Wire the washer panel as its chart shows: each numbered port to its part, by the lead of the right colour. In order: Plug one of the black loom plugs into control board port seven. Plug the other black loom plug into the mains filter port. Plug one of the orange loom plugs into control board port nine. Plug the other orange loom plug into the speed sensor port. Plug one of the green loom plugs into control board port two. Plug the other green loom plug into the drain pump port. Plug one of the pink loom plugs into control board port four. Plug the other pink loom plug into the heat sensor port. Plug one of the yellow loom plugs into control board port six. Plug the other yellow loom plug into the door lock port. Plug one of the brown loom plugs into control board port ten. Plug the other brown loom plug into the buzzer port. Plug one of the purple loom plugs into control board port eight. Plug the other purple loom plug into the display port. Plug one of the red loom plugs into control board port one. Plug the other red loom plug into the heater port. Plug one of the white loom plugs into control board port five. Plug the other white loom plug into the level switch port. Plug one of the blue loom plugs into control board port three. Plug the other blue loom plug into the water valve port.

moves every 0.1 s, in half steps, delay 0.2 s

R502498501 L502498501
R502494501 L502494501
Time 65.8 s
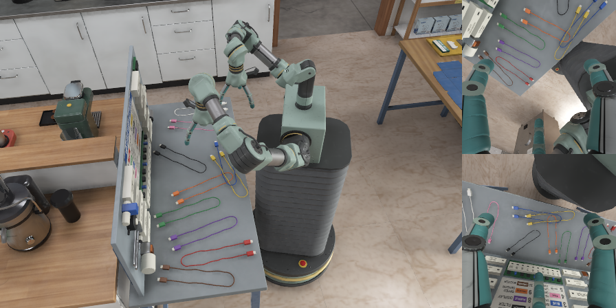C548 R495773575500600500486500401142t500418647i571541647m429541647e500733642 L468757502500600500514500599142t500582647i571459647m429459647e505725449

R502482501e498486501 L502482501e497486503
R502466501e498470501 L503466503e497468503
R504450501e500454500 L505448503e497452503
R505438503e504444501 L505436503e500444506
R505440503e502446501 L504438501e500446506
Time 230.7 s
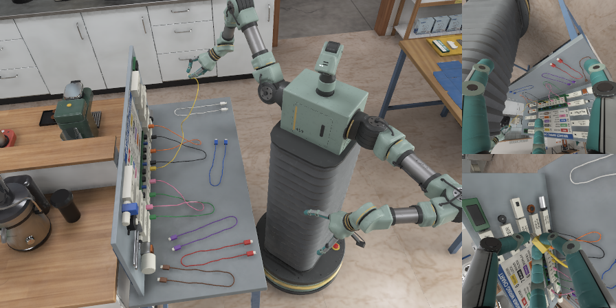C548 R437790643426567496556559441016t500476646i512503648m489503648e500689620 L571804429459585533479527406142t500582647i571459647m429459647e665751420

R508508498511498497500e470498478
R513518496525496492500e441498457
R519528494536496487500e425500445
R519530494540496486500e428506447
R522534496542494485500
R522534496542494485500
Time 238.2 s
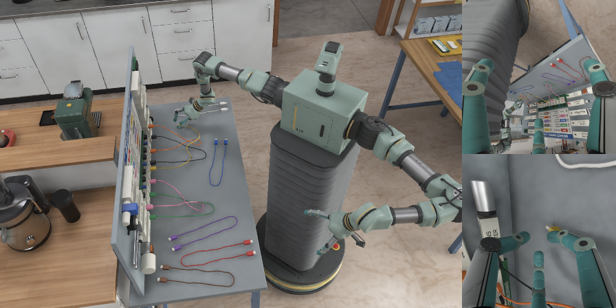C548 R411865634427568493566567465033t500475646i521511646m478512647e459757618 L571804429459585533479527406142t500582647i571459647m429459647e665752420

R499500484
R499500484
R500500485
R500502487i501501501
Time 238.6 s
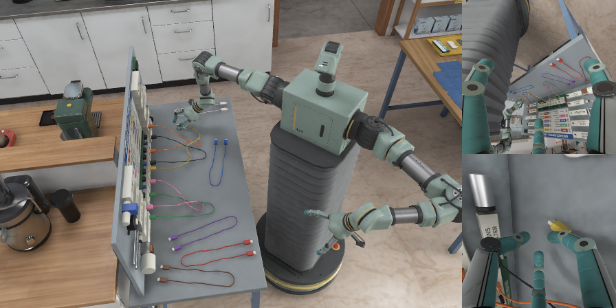C548 R411865631427568493566567465033t500475646i520512646m478512647e458757618 L571804429459585533479527406142t500582647i571459647m429459647e665752420

R500502487
R501494489
R500484494i501502501
R500472500
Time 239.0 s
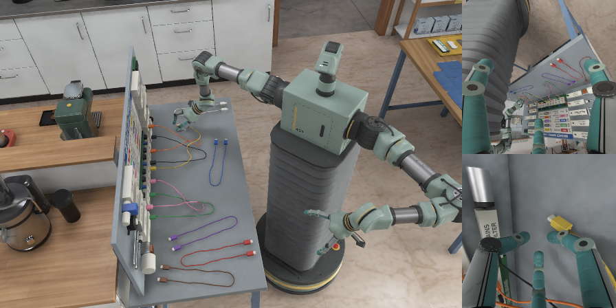C548 R411865629428569493566567465033t500475646i521512647m478512647e458757618 L571804429459585533479527406142t500582647i571459647m429459647e665752420

R503466503i500500499
R516476510510498499500i500499499
R528490517522496497500
R539502524532492496500
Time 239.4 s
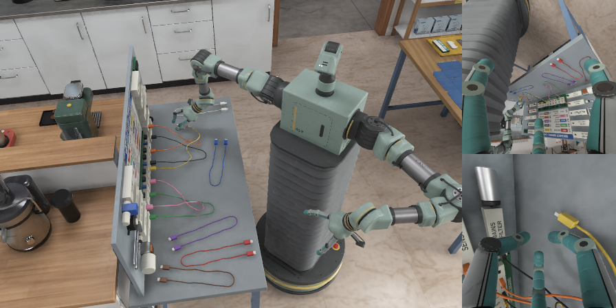C548 R411861629428569494566567466033t500475646i521512646m478512647e457752616 L571804429459585533479527406142t500582647i571459647m429459647e665752420

R542506527538492495500
R539506526534492496500
R533506519528494496500
R521502513516496497500
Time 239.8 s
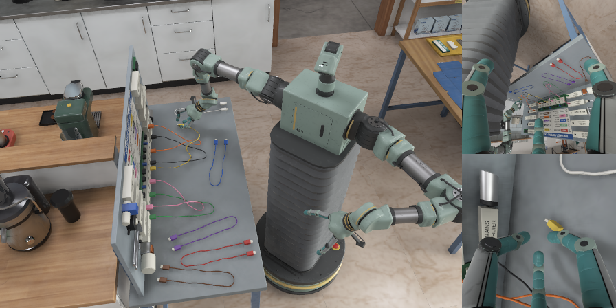C548 R418862634429571505569570484033t500475646i521512646m478512647e457752616 L571804429459585533479527406142t500582647i571459647m429459647e665752420

hold
hold
hold
Rt500510500i504502500m497502499
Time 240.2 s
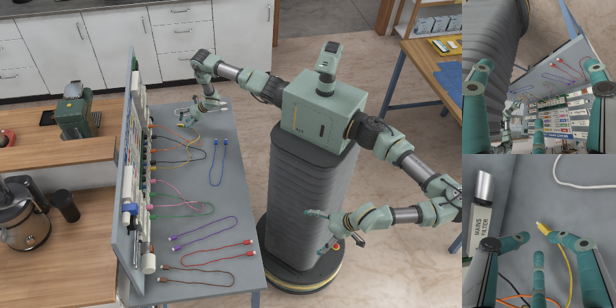C548 R420863635430571509570570490033t500475646i521512646m478512647e457752616 L571804429459585533479527406142t500582647i571459647m429459647e665752420

Rt500510502m497502500
Rt500511501
Rt500510499
Rt500507499
hold
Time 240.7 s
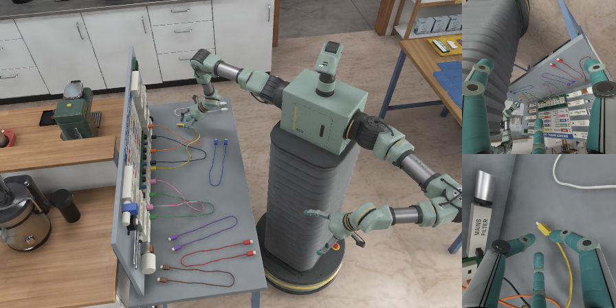C548 R420863635430571509570570490030t500488647i525514646m476513647e457752616 L571804429459585533479527406142t500582647i571459647m429459647e665752420

hold
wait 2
R492506507508500500500
R481514514516498499500
R471520521520498498500
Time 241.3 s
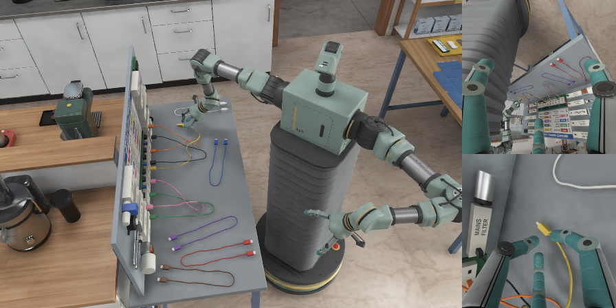C548 R420863636430571510571570491027t500492647i525514646m476514647e457752616 L571804429459585533479527406142t500582647i571459647m429459647e665752420

R471520521520498498500
R481520514514498498500
R492520507
R501518502
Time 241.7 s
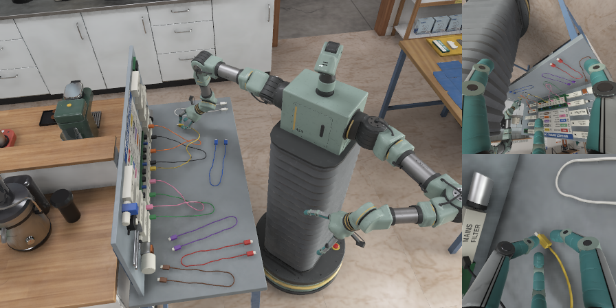C548 R415867639431570517571570501027t500492647i525514646m476514647e458756617 L571804429459585533479527406142t500582647i571459647m429459647e665752420

R502514501
hold
R502504501m499503500
R502502501m498506501
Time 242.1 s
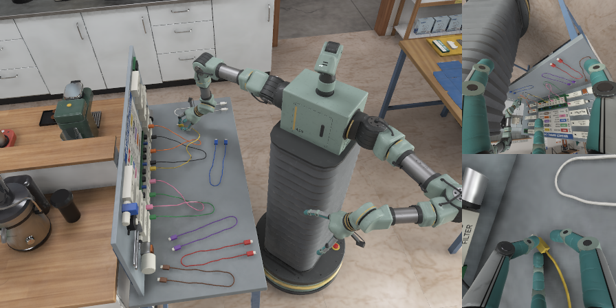C548 R414870639431570518571570502026t500492647i525514646m476512646e459759619 L571804429459585533479527406142t500582647i571459647m429459647e665752420

Rt500501499m497508501
Rm496511502
Rt500501499m495513503
R505504503m493514503
R505506503m493515503
R506508500500502500500t500499500m492515503
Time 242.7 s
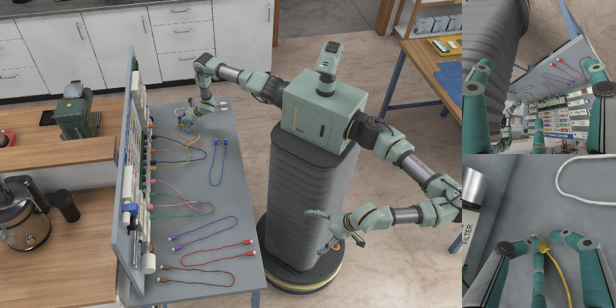C548 R414870639431570518571570501026t500493646i525514646m477513646e459759619 L571804429459585533479527406142t500582647i571459647m429459647e665752420

R505506496498502499500t500499501m491515503
R504506493496502499500
R503506489494502500500m489515503
R502506487494502500500m487514503
R502506485492502500500m485513503
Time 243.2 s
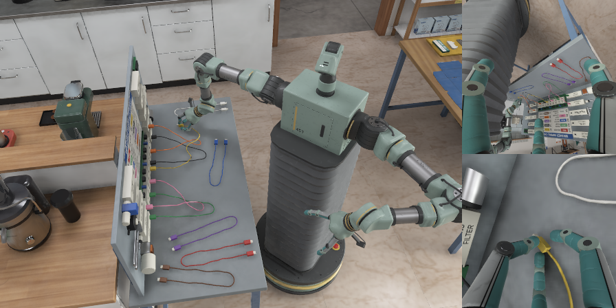C548 R414869638431570517571570500026t500492647i525514646m478515646e459759619 L571804429459585533479527406142t500582647i571459647m429459647e665752420

R502506485492502500500m484512503
R502508487492502500500m483510503
R502510487492502500500m484509503
R501512489492502500500m487508503
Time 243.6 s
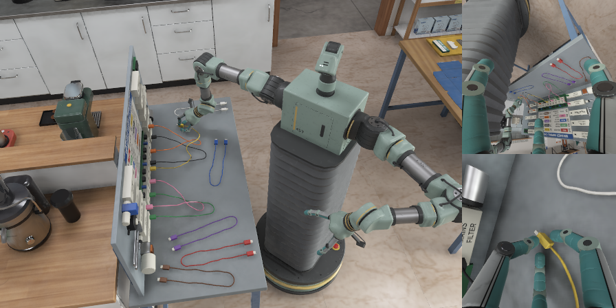C548 R414870636430570515570571496028t500492647i525514646m475515646e459759618 L571804429459585533479527406142t500582647i571459647m429459647e665752420

R501512489490502501500m491509503
R499512490492502500500m495512503
R500512492i499501501m499514503
Ri498504502m501516503
